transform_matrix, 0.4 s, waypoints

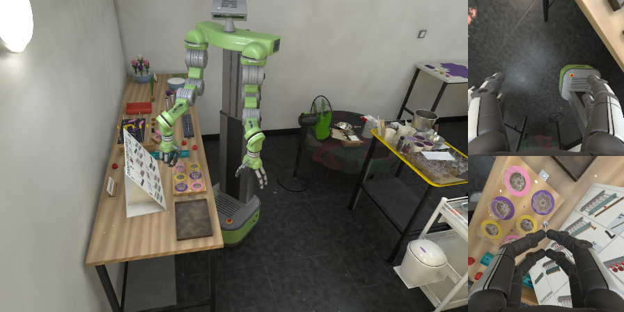R 573 40 164, 0 -1 -100, 100 -5 0, 0, tips 18 -7 146, 18 8 147, -18 6 146, -18 -8 146. L 397 429 143, 0 0 -100, 0 -100 0, 126, tips 18 74 147, 18 -74 147, -18 -74 147, -18 74 147. Base. Camera 1407 1015 1122, -67 -46 -58, -59 81 4
right matrix: 0.050 0.999 -0.003 0.573 0.999 -0.050 -0.011 0.040 -0.012 -0.003 -1.000 0.164; gripper: 0.000; thumb: 0.018 -0.007 0.146; index: 0.018 0.008 0.147; middle: -0.018 0.006 0.146; ring: -0.018 -0.008 0.146
left matrix: 1.000 0.000 0.002 0.397 0.000 -1.000 0.004 0.429 0.002 -0.004 -1.000 0.143; gripper: 0.126; thumb: 0.018 0.074 0.147; index: 0.018 -0.074 0.147; middle: -0.018 -0.074 0.147; ring: -0.018 0.074 0.147
base: 0.000 0.000 0.000

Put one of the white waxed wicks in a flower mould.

right matrix: 0.050 0.999 0.001 0.569 0.999 -0.050 -0.005 0.078 -0.005 0.002 -1.000 0.134; thumb: 0.018 -0.006 0.146; index: 0.018 0.006 0.146; middle: -0.018 0.004 0.145; ring: -0.018 -0.006 0.146
